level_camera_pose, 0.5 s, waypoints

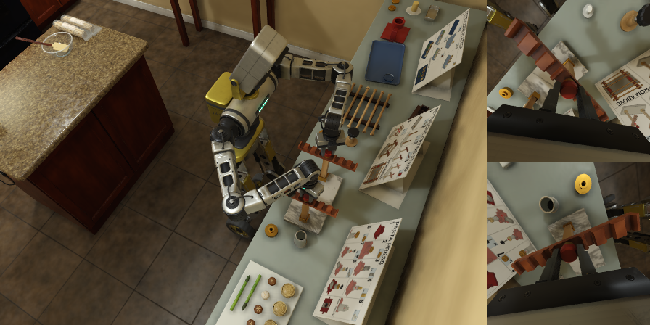R 124 1323 655, 0 100 0, -76 0 66, 31. L 232 1323 859, 0 100 0, 100 0 10, 31. Base. Camera 1572, -8 84 53, 100 10 0
R531831414500600500424500566031 L558831465500600500600500510031 B500500500

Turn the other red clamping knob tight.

R531831414500600500428500569019 L558831465500600500600500503041
